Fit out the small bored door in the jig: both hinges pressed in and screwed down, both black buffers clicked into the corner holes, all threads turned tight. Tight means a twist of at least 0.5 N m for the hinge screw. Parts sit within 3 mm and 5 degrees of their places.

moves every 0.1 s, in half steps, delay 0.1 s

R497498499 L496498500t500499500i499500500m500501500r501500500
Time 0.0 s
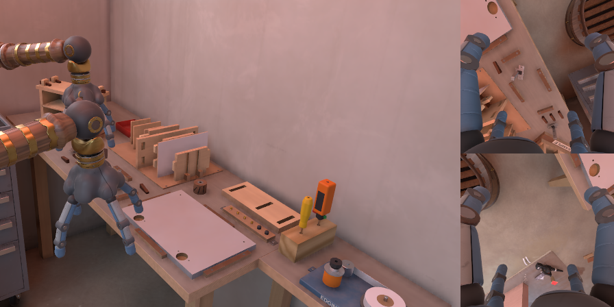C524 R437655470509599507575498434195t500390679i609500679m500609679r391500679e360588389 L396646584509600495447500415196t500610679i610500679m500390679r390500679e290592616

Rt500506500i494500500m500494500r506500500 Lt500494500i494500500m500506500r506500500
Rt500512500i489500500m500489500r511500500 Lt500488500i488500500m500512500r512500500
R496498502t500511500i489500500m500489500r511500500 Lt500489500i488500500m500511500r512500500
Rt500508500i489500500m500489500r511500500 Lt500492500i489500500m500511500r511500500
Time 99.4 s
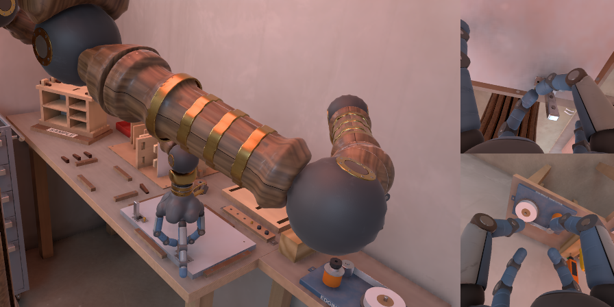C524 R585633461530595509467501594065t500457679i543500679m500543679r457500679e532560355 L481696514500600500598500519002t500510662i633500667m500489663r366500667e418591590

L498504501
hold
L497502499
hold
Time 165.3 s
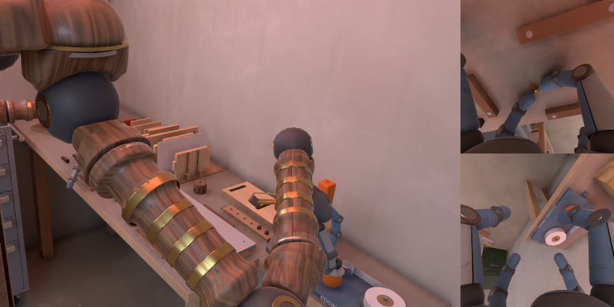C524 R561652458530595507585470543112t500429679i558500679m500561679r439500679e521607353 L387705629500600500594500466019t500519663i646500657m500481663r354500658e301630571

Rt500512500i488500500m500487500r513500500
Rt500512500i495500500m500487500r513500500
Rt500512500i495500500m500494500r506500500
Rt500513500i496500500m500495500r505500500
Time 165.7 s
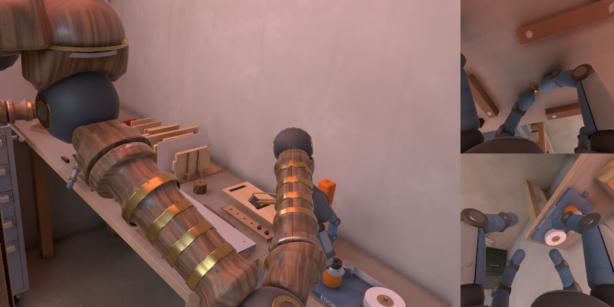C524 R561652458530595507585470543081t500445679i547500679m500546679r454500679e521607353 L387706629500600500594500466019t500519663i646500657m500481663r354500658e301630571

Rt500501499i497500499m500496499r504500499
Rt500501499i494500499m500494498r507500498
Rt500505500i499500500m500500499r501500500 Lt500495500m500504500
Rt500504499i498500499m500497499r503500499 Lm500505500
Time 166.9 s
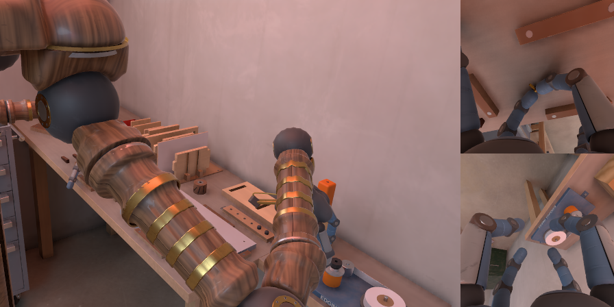C524 R561652458530595507585470543065t500457679i542500679m500542679r457500679e521607353 L387706629500600500594500466004t500511663i644500659m500488662r357500660e301630571

L497488499t500498499i497500503r505500504
L499484498i497500502m500502500r504500503
L499480498i496500503r503500503
L499476498e496488509
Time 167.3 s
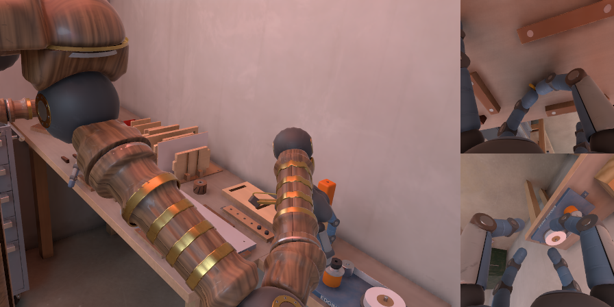C524 R561652458530595507585470543065t500457679i543500679m500542679r457500679e521607353 L387703629500600500594500466002t500510663i639500664m500489663r364500665e300629572

L499474498i496500503r502500501
L499472498
L499474498500498500500
L499480498
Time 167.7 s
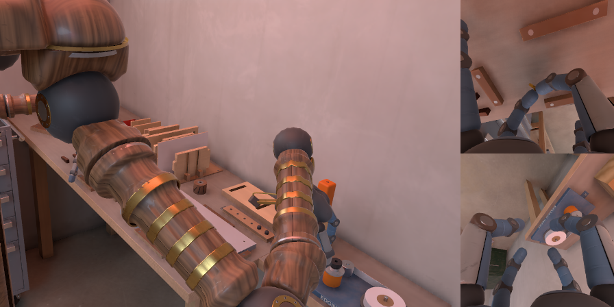C524 R561652458530595507585470543065t500457679i543500679m500542679r457500679e521607353 L387697629500600500594500466002t500510663i635500667m500489663r367500667e299627573

L499486498
hold
hold
hold
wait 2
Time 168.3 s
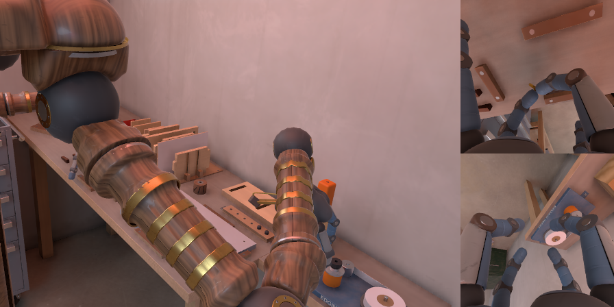C524 R561652458530595507585470543065t500457679i543500679m500542679r457500679e521607353 L387695629500600500594500467002t500510663i634500667m500489663r367500667e299627573

R499492498e504488500 L499492498e500490504
R499478498e504474500 L499478498e500476504
R499464498e503464501 L497464499e501464502
R497454499e502458504 L497454499e501458502
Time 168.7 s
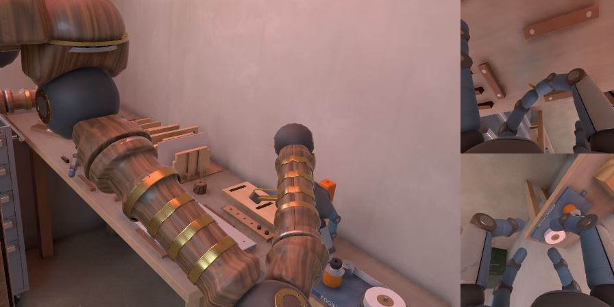C524 R561648458530595507585470543065t500457679i543500679m500542679r457500679e522604353 L387692629500600500594500467002t500510663i634500667m500489663r367500667e299624574

R497448499e505456504 L499448498e502456504
R499450498e504456503 L499450498e502458504
R499456498e504458503 L499456498e502458504
R499462498e501462502 L499460498e503460501
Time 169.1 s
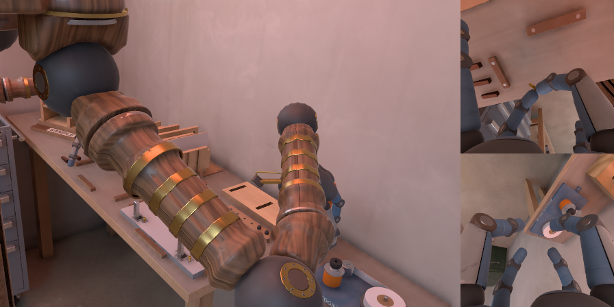C524 R561637458530595507585470543065t500457679i543500679m500542679r457500679e522594353 L387681629500600500594500467002t500510663i634500667m500489663r367500667e299614574

R497462499e501460502 L499460498e503460501
R496458497e501458502 L499458498e503458501
R498462496e500460500 L499462498e503458501
R499476498e498470501 L499476498e503468501
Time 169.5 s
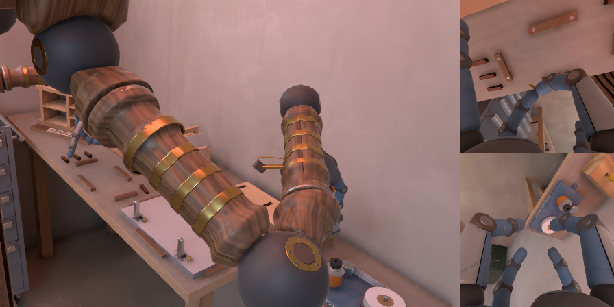C524 R561628458530595507585470543065t500457679i543500679m500542679r457500679e522585353 L387672629500600500594500467002t500510663i634500667m500489663r366500667e299605574

hold
R499498498
hold
hold
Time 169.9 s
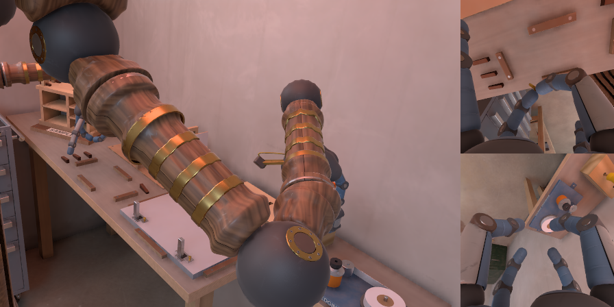C524 R561627458530595507585470543065t500457679i543500679m500542679r457500679e521581353 L387670629500600500594500467002t500510663i634500667m500489663r366500667e299601574

hold
L508492486502508499500
L520486471504518498500
L536486453506528494500
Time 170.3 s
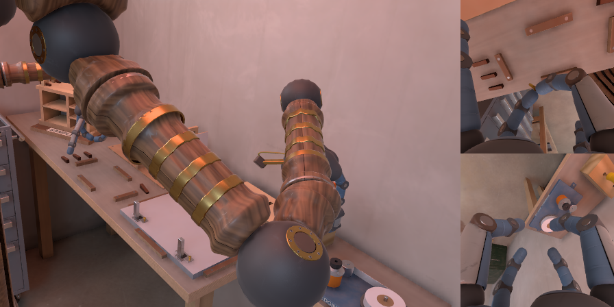C524 R561627458530595507585470543065t500457679i543500679m500542679r457500679e521581353 L389669627500600501593500463002t500510663i634500667m500489663r366500667e299601574

L549488439508538493500e498496501
L554490429508546493500e499492507
L556492428511550494500e501492511
L555496431511552494500e505492513
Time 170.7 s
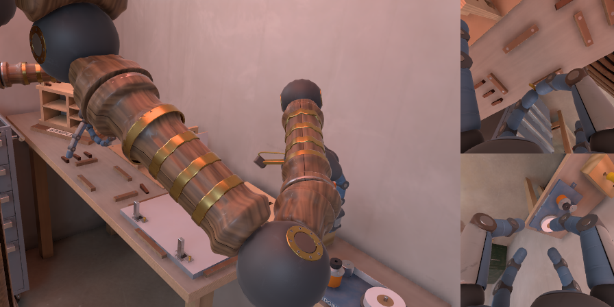C524 R561627458530595507585470543065t500457679i543500679m500542679r457500679e521581353 L398667616505600505580499440002t500510663i634500667m500489663r366500667e298600574

L550498434511552494500e507488517
L548498437513552495500e509488520
L548498437514552497500e514488525
L544500439514552497500e518486529
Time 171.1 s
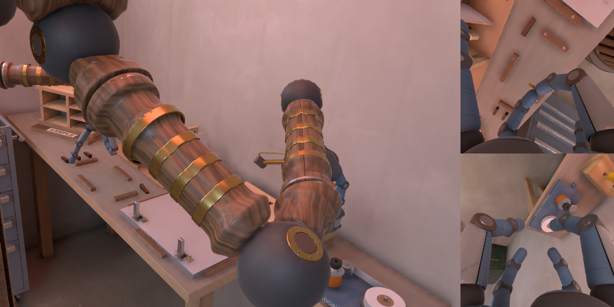C524 R561627458530595507585470543065t500457679i543500679m500542679r457500679e521581353 L412667600513598513545506411002t500510663i634500667m500489663r366500667e299598577

L543500442515552498500e523484533
L544500444517550498500e528486535
L543500445518550499500
L541502446519550501500
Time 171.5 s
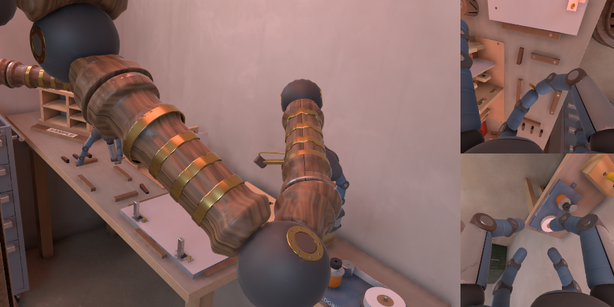C524 R561627458530595507585470543065t500457679i543500679m500542679r457500679e521581353 L423667587520596519507518402002t500510663i634500667m500489663r366500667e304594584

L541502446519550501500
L539502447520550503500
L539502447520550503500
L539502447523548504500e572490543
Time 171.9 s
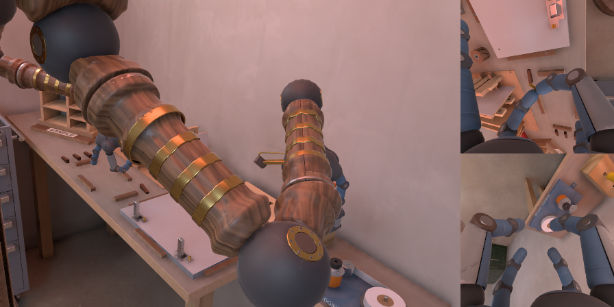C524 R561627458530595507585470543065t500457679i543500679m500542679r457500679e521581353 L432668575526593525469533411002t500510663i634500667m500489663r366500667e315592593

L539504447523548504500e585490542
L539504447523548505500
L540504448526546506500
L540504448526546506500
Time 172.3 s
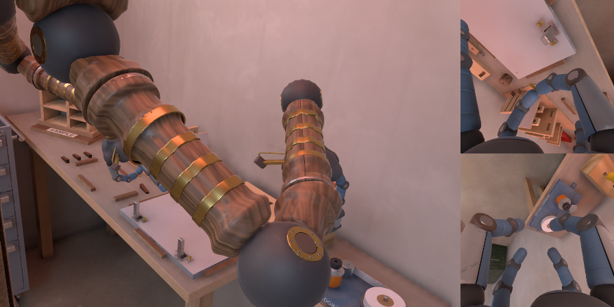C524 R561627458530595507585470543065t500457679i543500679m500542679r457500679e521581353 L442668564533589531438545436002t500510663i634500667m500489663r366500667e333591602

L539506447527546508500
L541504446528546510500e618502515
L541506446528544510500e623500508
L541506446528542510500e624500498
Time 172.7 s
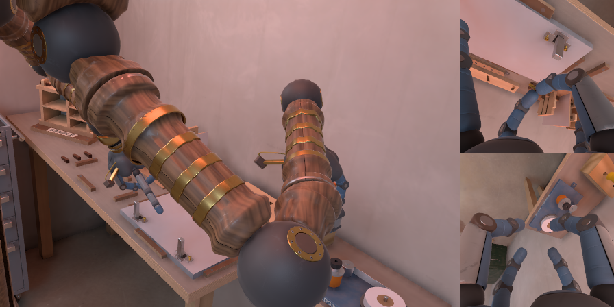C524 R561627458530595507585470543065t500457679i543500679m500542679r457500679e521581353 L452670552540584536418550473002t500510663i634500667m500489663r366500667e357592607

L543506445529542511500e627502490
L543508442531544510500
L543508442532542512500
L544510439532540512500
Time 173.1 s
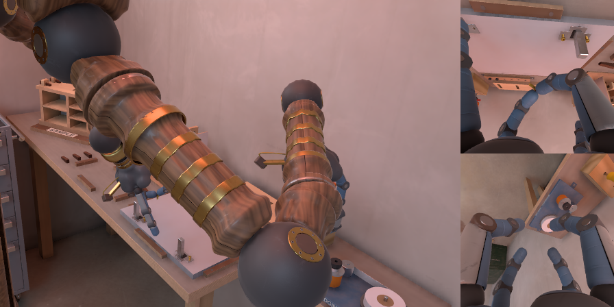C524 R561627458530595507585470543065t500457679i543500679m500542679r457500679e521581352 L462671540546579541411544514002t500510663i634500667m500489663r366500667e385592604

L546512438533540514500e623500450
L548514437533540514500e622498440
L550514434533538514500e615498432
L550516434533534514500e606502423
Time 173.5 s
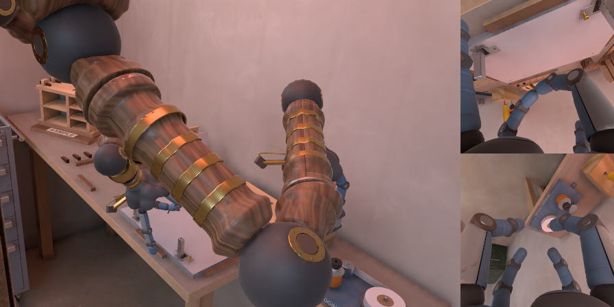C524 R561627458530595507585470543065t500457679i543500679m500542679r457500679e521581352 L472674528550573546416529546002t500510663i634500667m500489663r366500667e413593592

L548518437530530513500e591500425
L542520447525526512500e571500434
L531520458518520508500e552500446
L520516471512512505500
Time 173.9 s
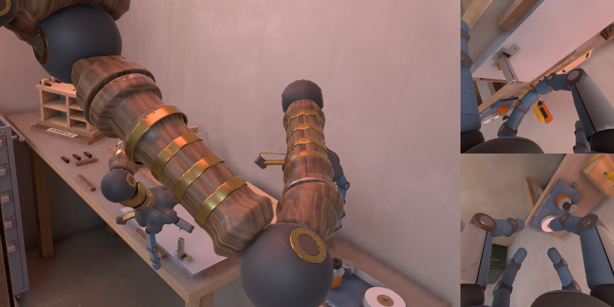C524 R561627457530595507585470543065t500457679i543500679m500542679r457500679e521581353 L484679513555567550430505571002t500510663i634500667m500489663r366500667e433593575

L511512483506508503500
L503512494
L497510499
L496506500
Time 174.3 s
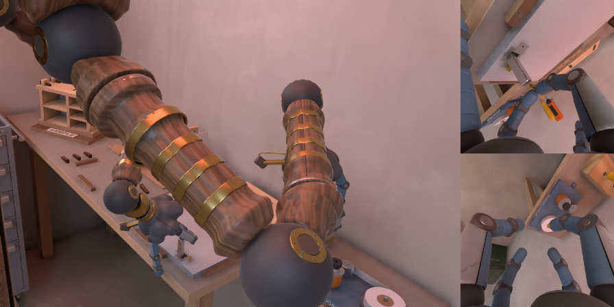C524 R561627458530595507585470543065t500457679i543500679m500542679r457500679e522581353 L487682510556566551433500574002t500510663i634500667m500489663r366500667e438594569

L497504499500500500500
hold
hold
hold
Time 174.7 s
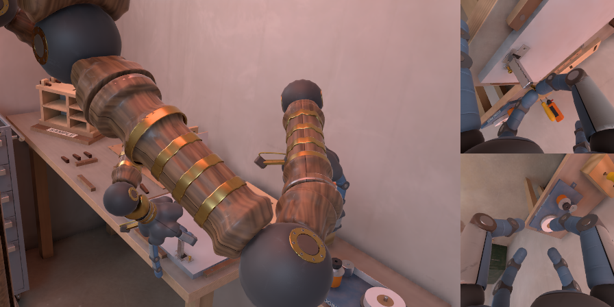C524 R561627458530595507585470543065t500457679i543500679m500542679r457500679e522581353 L487683510556566551433499574002t500510663i634500667m500489663r366500667e438595569

hold
Li499500500m500503498
hold
L495500503
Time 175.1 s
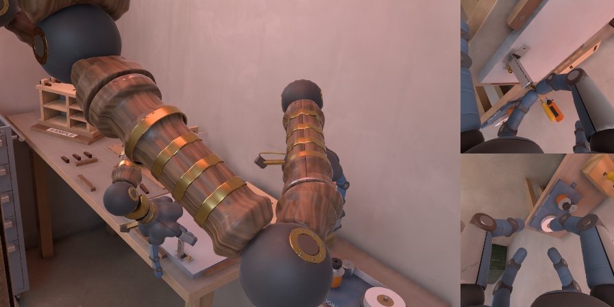C524 R561627458530595507585470543065t500457679i543500679m500542679r457500679e522581353 L487683510556566551433500574002t500510663i633500667m500489663r366500667e438595569

hold
hold
hold
L496498497
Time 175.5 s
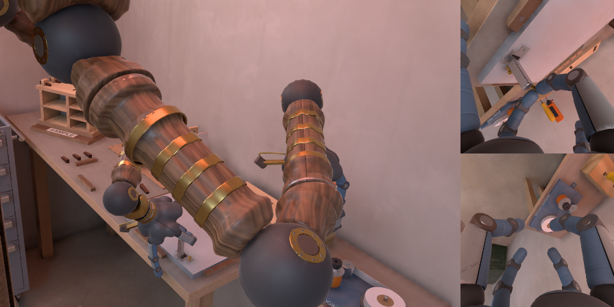C524 R561627458530595507585470543065t500457679i543500679m500542679r457500679e522581353 L487683510556566551433500574002t500510663i633500667m500489663r366500667e438595569

L494498494
L493498495
L494498497
L494500497
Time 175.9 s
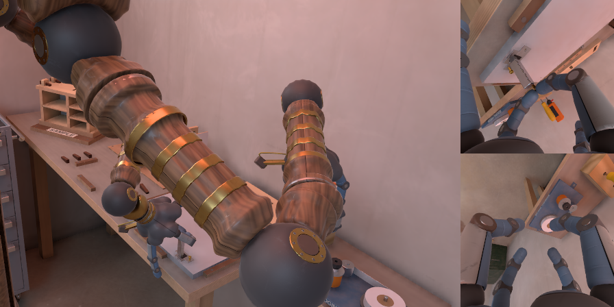C524 R561627458530595507585470543065t500457679i543500679m500542679r457500679e522581353 L486683509556566551433500574002t500511663i633500667m500489663r366500667e438595569

L494500497
L494498497
L494498497
L495498498t500498499
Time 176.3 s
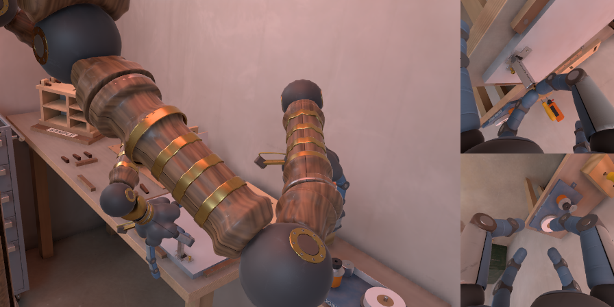C524 R561627458530595507585470543065t500457679i543500679m500542679r457500679e522581353 L485683508556566551433500574002t500511663i633500667m500489663r366500667e438596568

L495498498
L494498497
L494500497
L495500498
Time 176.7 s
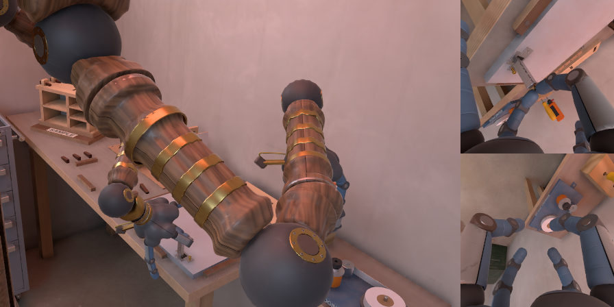C524 R561627458530595507585470543065t500457679i543500679m500542679r457500679e522581353 L485683508556566551433500574002t500510663i633500667m500489663r366500667e438596568

L495498498
L494498497
L494498497
hold
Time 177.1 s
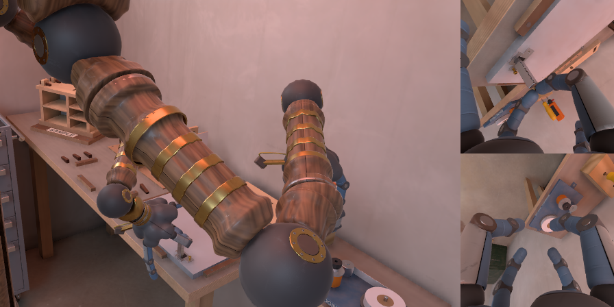C524 R561627458530595507585470543065t500457679i543500679m500542679r457500679e522581353 L484683507556566551433500574002t500510663i633500667m500489663r366500667e438597567

hold
hold
L497500499
hold
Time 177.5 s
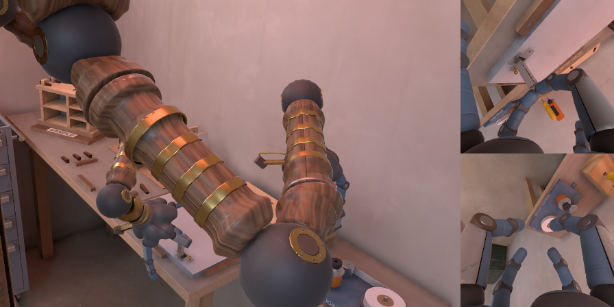C524 R561627458530595507585470543065t500457679i543500679m500542679r457500679e522581353 L484683507556566551433500574002t500510663i633500667m500489663r366500667e438597567

hold
L496498500
hold
hold
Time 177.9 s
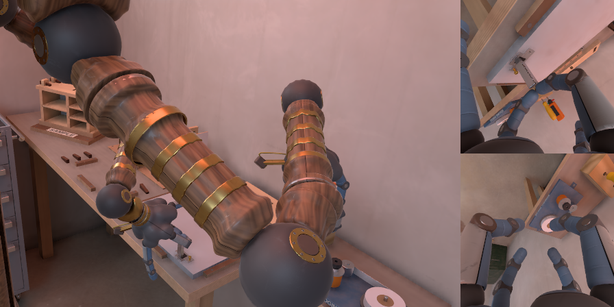C524 R561627458530595507585470543065t500457679i543500679m500542679r457500679e522581353 L484683507556566551433500574002t500510663i633500667m500489663r366500667e438597567

L499496503t500498498m500502499
L502494504
L503490505
L503486505
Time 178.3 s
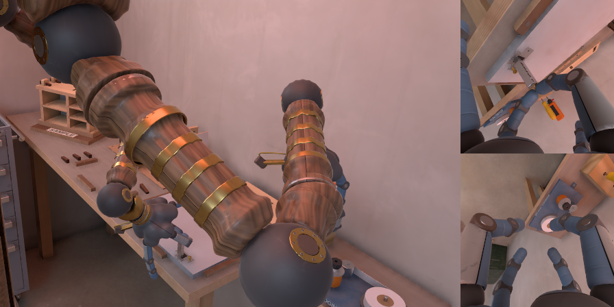C524 R561627458530595507585470543065t500457679i543500679m500542679r457500679e522581353 L484682507556566551433499574002t500510663i633500667m500489663r366500667e438597567

L502490504
hold
hold
L500486504497498499500
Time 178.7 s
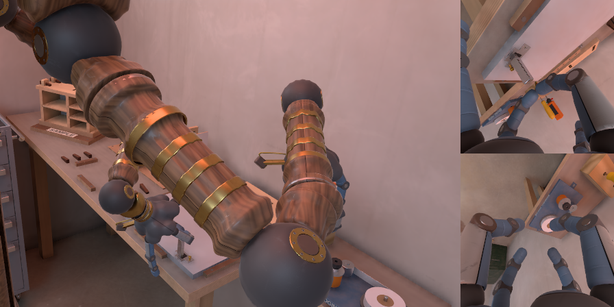C524 R561627458530595507585470543065t500457679i543500679m500542679r457500679e522581353 L485681508556566551433500574002t500510663i633500667m500489663r366500667e438596568

L505474509491494500500e497482520
L515472519483488502500
L527476528475480505500
L533478534469472506500
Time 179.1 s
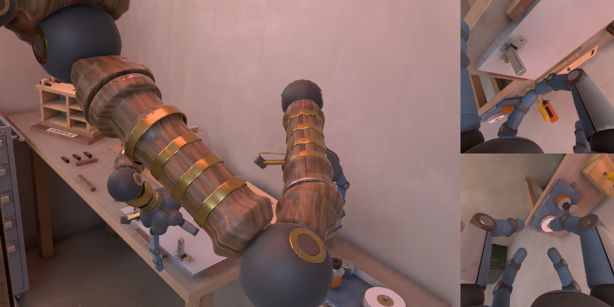C524 R561627458530595507585470543065t500457679i543500679m500542679r457500679e521581353 L488676511551571548428505569002t500510663i633500667m500489663r366500667e436593573

L532482537467468507500
L525494537467466507500
L515508531470466507500e455520522
L498522517471464509500e459530509
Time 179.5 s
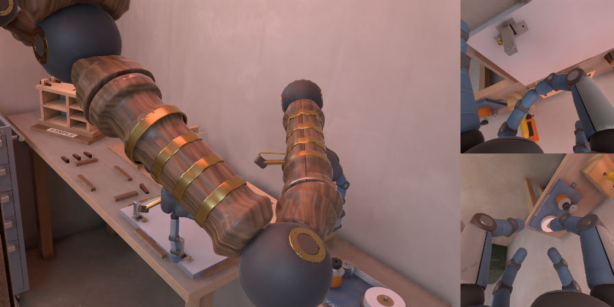C524 R561627458530595507585470543065t500457679i543500679m500542679r457500679e521581353 L494675518535585539412515546002t500510663i633500667m500489663r366500667e426595582

L482530501471462509500
L474534494476462511500
L472534490477462513500
L471532489480462513500
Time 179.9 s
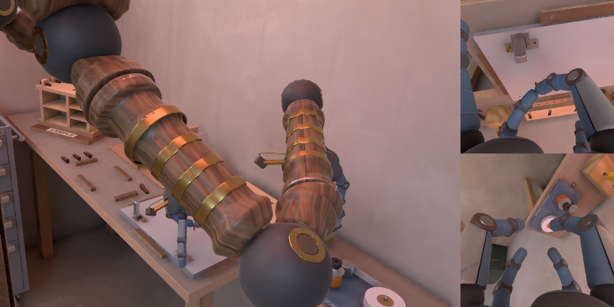C524 R561627458530595507585470543065t500457679i543500679m500542679r457500679e521581352 L490682518517594529402514515002t500510663i633500667m500489663r366500667e416604582

L471532489482464512500e476538477
L473530488486468512500
L475524488490474510500
L479520491492482507500
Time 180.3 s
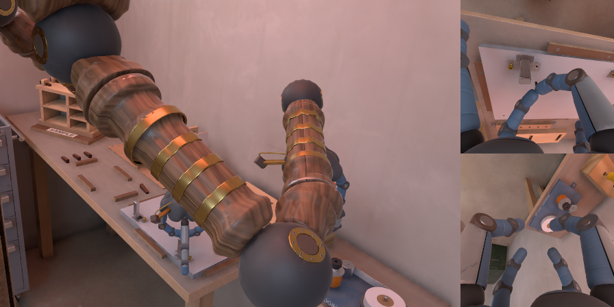C524 R561627458530595507585470543065t500457679i543500679m500542679r457500679e521581353 L484689515501598519401504487002t500510663i633500667m500489663r366500667e410613577

L483514494496488505500
L489512497497494504500
L495512498
L497510499
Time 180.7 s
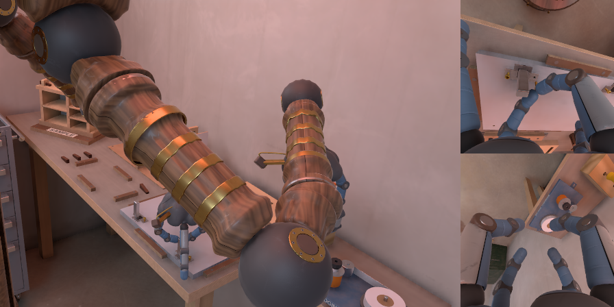C524 R561627458530595507585470543065t500457679i543500679m500542679r457500679e521581353 L481693514497599515402500479002t500510663i633500667m500489663r366500667e407617574

L498506501
L498502501
L497502499
L497500499
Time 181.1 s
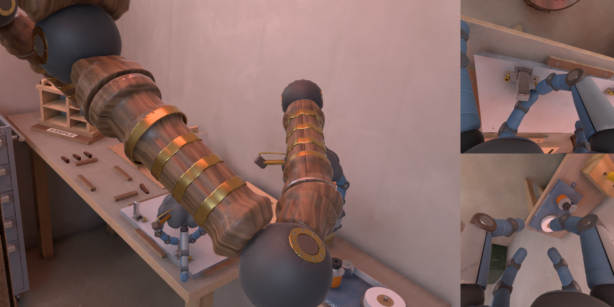C524 R561627458530595507585470543065t500457679i543500679m500542679r457500679e521581353 L481694514497599515402500479002t500510663i633500667m500489663r366500667e407617573

hold
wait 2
L499502503t500499499m500503497
L499504503
L499506503
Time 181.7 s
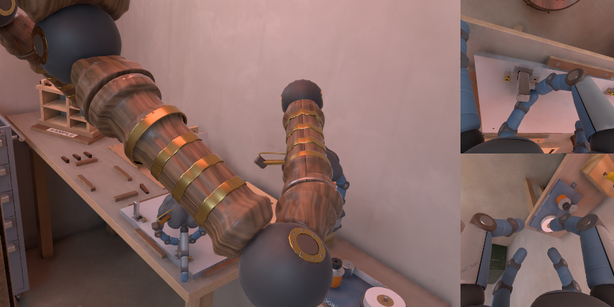C524 R561627458530595507585470543065t500457679i543500679m500542679r457500679e521581353 L481695514497599515402500479002t500510663i633500667m500489663r366500667e407617573

L498506501
L497504499
L497502499
L497502499
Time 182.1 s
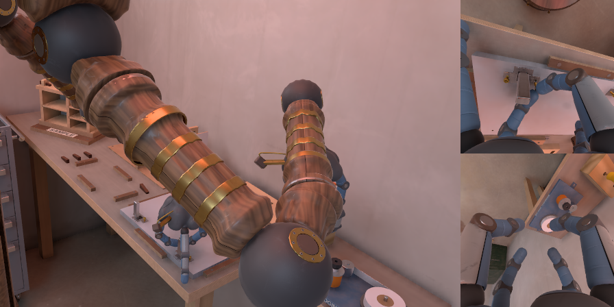C524 R561627458530595507585470543065t500457679i543500679m500542679r457500679e521581353 L482696514496599515402500479002t500511663i633500667m500489662r366500667e407617573

L497502499
L496502500
Lm500501500
L496502502
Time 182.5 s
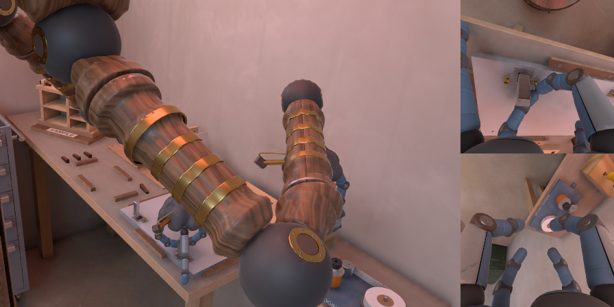C524 R561627458530595507585470543065t500457679i543500679m500542679r457500679e521581353 L482697514497599515402500479002t500511663i633500667m500490661r366500667e406618573

L499502503
hold
L499500498
hold
